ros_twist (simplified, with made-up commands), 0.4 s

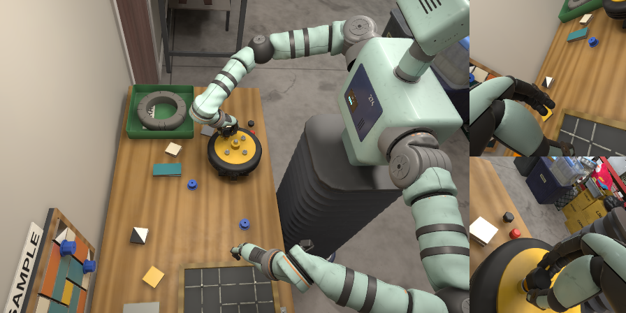R 427 -112 1009, 0 1 -100, -93 -36 0, 24, tips 13 21 105, 21 58 105, 5 57 106. L 399 377 1103, 0 0 -100, -83 56 1, 47, tips 13 -9 105, 20 -69 106, 6 -69 105. Base. Camera 522 587 1898, -11 -55 -83, -99 6 9

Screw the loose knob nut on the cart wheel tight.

right_twist: {linear: {x: -0.001, y: -0.001, z: -0.001}, angular: {x: 0.01, y: 0.01, z: -0.53}}
right_gripper: {position: 0.008}
right_thumb: {thumb_x: 0.003, thumb_y: 0.024, thumb_z: -0.004}
right_index: {index_x: -0.002, index_y: -0.006, index_z: -0.002}
right_middle: {middle_x: 0.000, middle_y: -0.001, middle_z: -0.004}
left_twist: {linear: {x: -0.001, y: -0.001, z: 0.001}, angular: {x: 0.00, y: 0.00, z: 0.00}}
left_gripper: {position: 0.047}
left_thumb: {thumb_x: 0.000, thumb_y: 0.000, thumb_z: 0.000}
left_index: {index_x: 0.000, index_y: 0.000, index_z: 0.000}
left_middle: {middle_x: 0.000, middle_y: 0.000, middle_z: 0.000}
cmd_vel: {linear: {x: 0.000, y: 0.000}, angular: {z: 0.000}}
